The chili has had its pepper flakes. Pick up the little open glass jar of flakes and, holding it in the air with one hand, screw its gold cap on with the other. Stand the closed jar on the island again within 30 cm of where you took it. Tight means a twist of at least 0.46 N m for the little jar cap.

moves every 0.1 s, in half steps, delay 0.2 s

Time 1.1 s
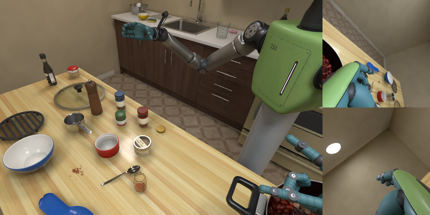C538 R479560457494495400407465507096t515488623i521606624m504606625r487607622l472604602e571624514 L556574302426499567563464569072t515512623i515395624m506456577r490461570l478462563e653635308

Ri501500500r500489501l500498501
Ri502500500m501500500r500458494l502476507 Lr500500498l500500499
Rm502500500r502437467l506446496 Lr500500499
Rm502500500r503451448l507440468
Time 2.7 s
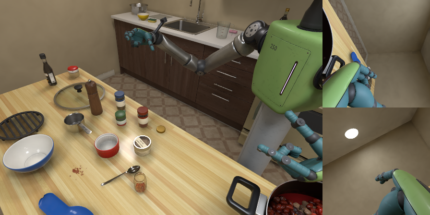C538 R483571446515519403419447477094t515494625i524602625m506603626r490540566l479539560e565624507 L557563316433453557574455550050t515498627i516410628m506456573r490460565l479461559e644647330

R518546447531470532500t500511501i500494501m500495500r500500498l500500499 L472470564555536509500t500500499i500500498e482504512
R521546446531470532500t500502500i500496500m500496500r500500501l500499500 L477480560554536504500t500497499e499500504
R521548446533470530500t500499499i500498499m500496500r500500501 L480490557554536499500t500496500i500503498e511500498
R519548445533470530500t500497499i500500499m500496500r500500501 L482500553553536494500t500496500e511502508
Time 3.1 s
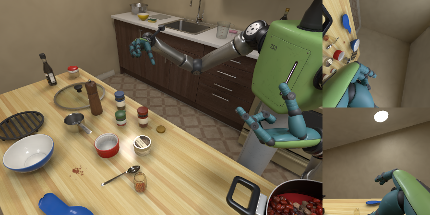C538 R488583435529546416442439446080t515502626i524596627m506598626r490540565l479539559e557620502 L552555330450426546585448509053t515501625i516409626m506456574r491460566l479461560e638649335

R522548445533468533500t500500499i500497500m500496500 L484506550553538491500t500496500i500502500e514502508
R522548445533468533500t500502500i500496500m500496500 L487512550552538488500t500487500i500511500m500500498r499500498l500500498e519502504
R523548443531468532500t500503500i500496500m500495500 L487520547553538484500t500499500i500502500m500501500r499500500l500500499e524500505
R523548443531470532500t500503500i500497500 L488524548551536480500t500501500i500498500m500500501e526498498
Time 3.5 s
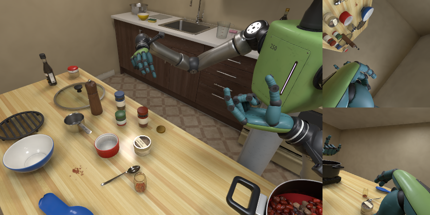C538 R493595423533572439472445421079t515500625i523594626m506593626r490540566l479539560e550615497 L548556341455414525578449464044t515494625i516413626m506456574r490460565l479461559e641649337

R523548443531470532500i500496500m500496500 L488528548549536479500m500500501l500500501e520502509
R526550442531468532500t500503500i500496500m500497500 L489528546549536479500e520500507
R525550444531470532500t500503500i500496500m500496500 L486530544549536476500e518500503
R526550442531470532500i500496500 L487530542547536475500e513500506
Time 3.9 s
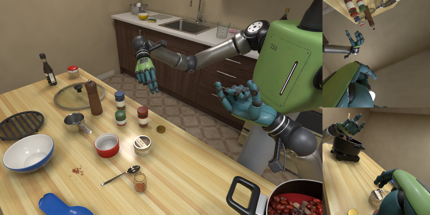C538 R498607412525591466505464407070t515503625i523589626m506588626r490540566l479539560e545611489 L545562351446416504555461427046t515495625i516412626m506457574r490460566l478461560e646650339

R525546444530470531500t500503500i500496500m500496500 L486530541546534476500e508502510
R521542453526474526500t500503500i500497500 L482530536542530476500e504502508
R518534464521480519500t500503500 L485524528534524480500e503500500
R513522475514488515500t500503500i500499500 L491516520522518486500
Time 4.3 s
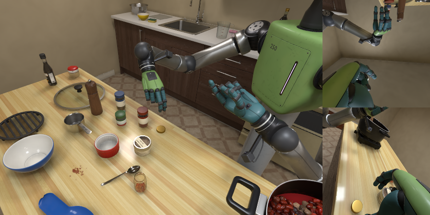C538 R502617401508599491531489405062t515507625i523584626m506584626r490540566l479539560e541608481 L541569359431428492529483406046t515495625i516411626m506457574r490460566l478461560e648650341

R508514486508492510500t500500499i501500500 L494512513514512490500
R504508491504494505500t500505500i500497500m500496499r500500499l500501499 L495508507509506494500
R502504494t500502500i500499500m500499500r500501500l500501500 L498504503
R502502497502500501500t500505500i500498500m500498500
